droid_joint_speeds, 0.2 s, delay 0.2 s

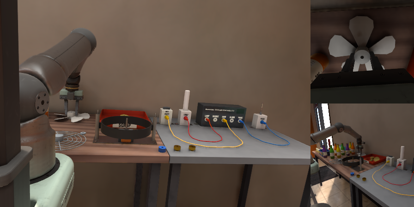R joints 16 61 36 64 -35 65 18, 709 23 833, 1 0 -100, 3 -100 0, 40. Torso joints 475. Base. Camera -460 -207 1130, 97 -18 -18, -17 -98 9

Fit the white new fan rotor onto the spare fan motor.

[0.00, -0.15, 0.03, -0.04, 0.08, 0.17, -0.04, 0.73, 0.000, 0.000, 0.000, 0.00]
